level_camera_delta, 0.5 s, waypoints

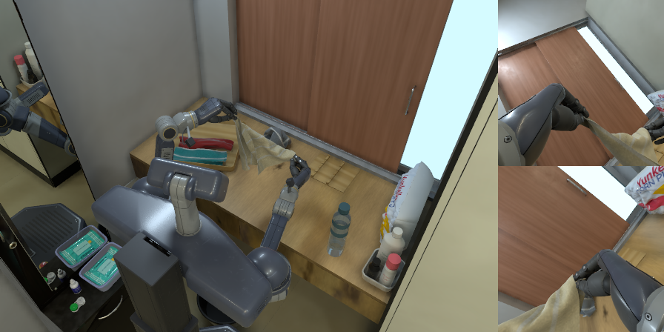R 156 1201 1210, -28 -9 96, 96 3 28, 0, tips 15 42 125, 25 49 125, 5 52 126, -13 47 122, -28 49 110. L -68 989 1205, 75 56 35, -51 83 -23, 0, tips 10 -46 123, 22 -46 124, 3 -53 128, -13 -47 122, -27 -49 110. Base. Camera 2235, -1 72 70, 100 1 0

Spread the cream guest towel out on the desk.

R519477475491498461500t503528488i494486494m500491496r500500500l500500500 L480531514499507502500t508477489i497512495m502512493r500500500l500500500 B500500500
